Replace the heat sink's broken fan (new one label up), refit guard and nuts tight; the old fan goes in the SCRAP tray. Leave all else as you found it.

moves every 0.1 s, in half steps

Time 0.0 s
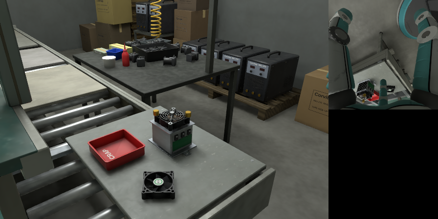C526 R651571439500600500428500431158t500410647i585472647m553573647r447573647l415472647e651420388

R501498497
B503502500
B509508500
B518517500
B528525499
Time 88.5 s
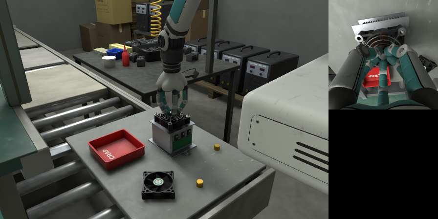C526 R509604461501600500459501409015t500485647i514496647m510512648r490514648l485495648e542464404

Rt500500499i495501500
R503504497498502501500t500504497i495501497m495494496r506492496l508502496
Rt500508495i490502494m491488493r509487492l514504493
Rt500512494i487504491m489485491r512483489l519506490
R501492497m490487491r511485490
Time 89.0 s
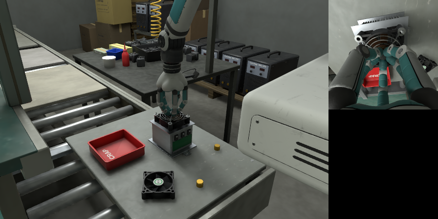C526 R509604461500600500458500409012t500486646i512496646m509511647r491512647l486495647e542464404

R503482497i487505492m489488491
R505472496l517506490
R507464491
R523460476
R540460456
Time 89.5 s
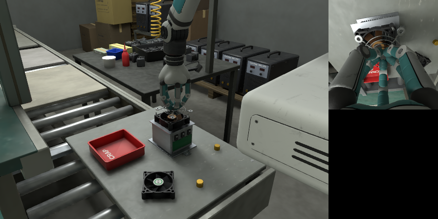C526 R513596457500600500458500409012t500487647i512496646m509511647r491512647l486496647e544457401

R557470438
R568482427
R571502424
R569520425
R563542432
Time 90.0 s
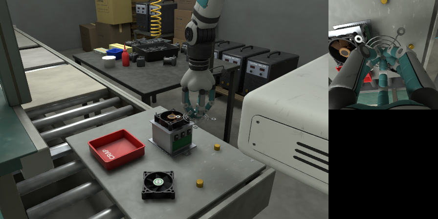C526 R531596438500600500458500409012t500487647i512496646m509511647r491512647l486496647e552444395

R555558439
R547576451
R536588462
R526592472
R519590482
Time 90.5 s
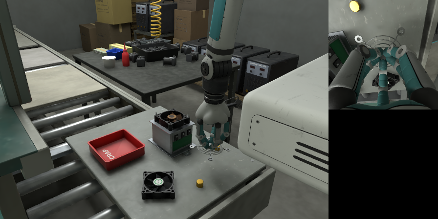C526 R540617428500600499458499409012t500487647i512496646m509511647r491512647l486496647e551456404

R511580489
R506566493m488489491
R503546497
R502530499
R500514500
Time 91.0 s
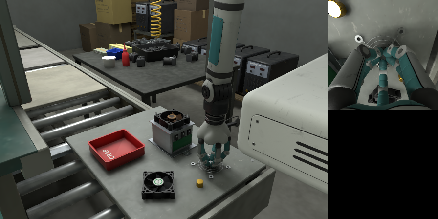C526 R541633426500600499458500409012t500487646i512496646m508511647r491512647l486496647e549470410

hold
R501498497
hold
Ri488504493r510484489l517506489
hold
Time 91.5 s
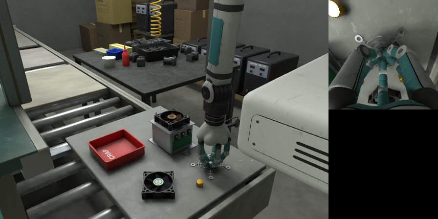C526 R541634426500600499458500409012t500487646i512496646m508511647r491512648l486496647e549471410

Rt500505497i494502497m494494496r506492495l509503495
Rt500501500i499500500m500499500r501500500l500500501
R502498499500502500500t500499500i501500500m500501500r500501500l499500500
Rm500501500
Rt500499499i501500499m500501499r500500499l500500499
Ri501500499m501501499r500501499l499500499
R500492500t500495500i505498500m503504499r497504499l495498499
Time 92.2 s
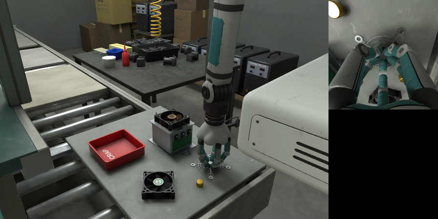C526 R541634426500600499457500410017t500485646i514496646m510513647r489514648l484495648e549471410

R500480500t500492500i508497501m505507500r495507499l492497499
R500464500t500489500i511496501m506508500r494508499l491497499
R500450500500504500500t500489500i512496501m506509500r494508500l490497500
R495432504500508500500t500489500i512496500m506509500r494508500l490497500
R489416511500512500500t500489500i512496500m507510500r494509500l489496500
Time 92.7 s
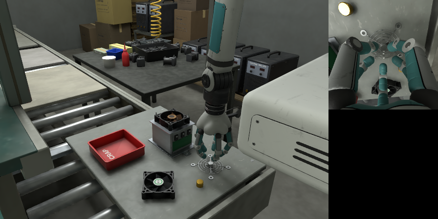C526 R541623427500600500454500411043t500470646i527491646m517523646r483524647l472491646e550461406

R480408521500516500500t500489500i512496500m507510500r493509500l489496500
R473410528500520500500t500489500i512496500m507510500r493510500l489496500
R462416539500520500500t500489500i512496500m507510500r493510500l489496500
R453426549500520500500t500489500i512496500m507510500r493510500l489496500
R447438556500520500500t500488500i512496500m507510500r493509500l489496500
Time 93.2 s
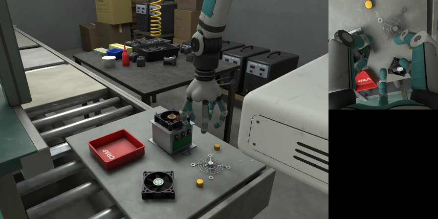C526 R532600436500600500439500421077t500453647i545486646m527538647r473538647l456486646e551445396

R440450561500520500500t500488500i511496500m507510500r493509500l488496500
R435466565500520500500t500488500i511496500m507510500r493510500l488496500
R433484568500520500500t500489500i511496500m507510500r493510500l488496500
R437504564501518502500t500491500i509497500m506508500r494508500l490497500
R447528556501516502500
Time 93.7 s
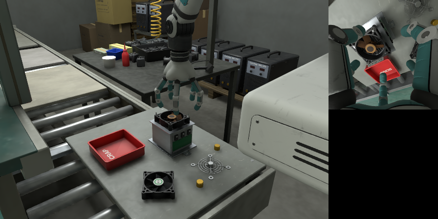C526 R515592452501600500427500432109t500437647i560480647m537551647r463550647l441480647e546451398

R463548541501512502500r498503500
R480560521501506502500l499500500
R494556507
R500544500500502500500
R500528500
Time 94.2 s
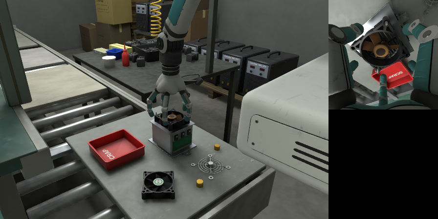C526 R508607460500600499421500438117t500433647i563479647m539554647r461554647l436479647e541466404

hold
hold
hold
hold
Rt500504500i497501500m498497500r502498500l503501500
Rt500506500i495502500m497496500r503496500l505502500
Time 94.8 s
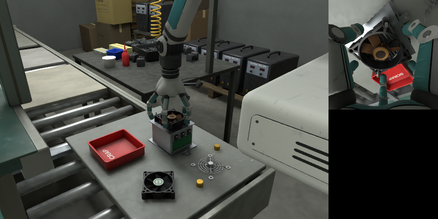C526 R508608460500600499421500438115t500435647i562480647m538553647r461553647l438480647e541467404

Rt500505500
Ri495502500m497496500r503496500l505502500
Ri495502500m497496500r503496500l505501500
Rt500501500i495502500m497496500r503496500l505501500
Rt500502500i495501500m497496500r503496500l505501500
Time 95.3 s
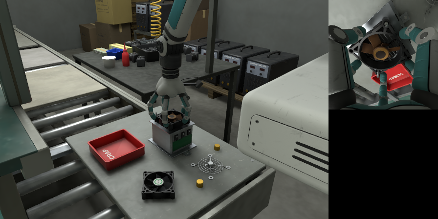C526 R508608460500600499421500438102t500439647i555482647m534547647r466547647l445482647e541467404

Rt500504500i495501500m497496500r503496500l505502500
Rt500505500i495501500m497496500r503496500l505502500
Rt500499500i495502500m500499500r500499500l505502500
Rt500499500i495502500m501500500r499500500l505501500
Rt500501500i499500500m500499500r500499500l501500500
Rt500506499i495502499m496494499r504494499l506502499
Rt500509499i490504498m493490498r507490498l511503498
Rt500511499i486505497m492488498r508488498l514504497
Rl513504498
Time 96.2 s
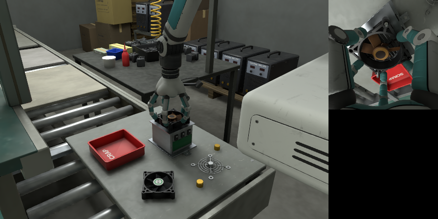C526 R508608460500600499421500438096t500441646i549484646m531544646r469545646l450484646e541467404

R502490499i487504498
R502478499
R502466499m495489498r505489498
R501460497
R501458497
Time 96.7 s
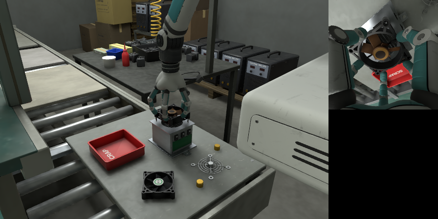C526 R508602460500600499421500438095t500441646i549484646m531544646r469544646l450484646e542462403

R499456498
R487458494
R465462488m496489499r504489499
R442472480
R420486474
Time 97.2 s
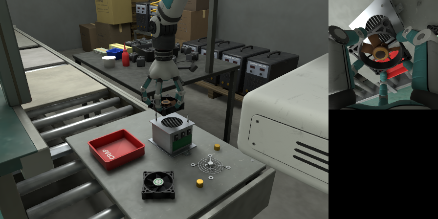C526 R501593457500600500421500438095t500441646i549484646m531544646r469544646l450484646e540457398

R408502470
R406514471
R411522471m496488498r504488498l513503498
R413530470
R415538472
